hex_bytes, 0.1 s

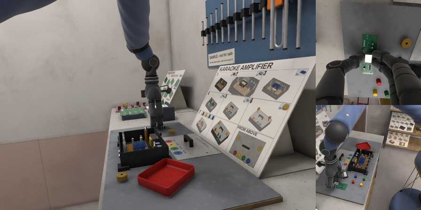R -29 215 834, 0 100 0, 21 0 -98, 21, tips 0 -23 177, 15 20 178, -15 21 178. Base. Camera 252, -1 16 99, 100 7 0

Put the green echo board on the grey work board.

8007FC7C4800800800D8180080080080081F7FE8007F2807800800800
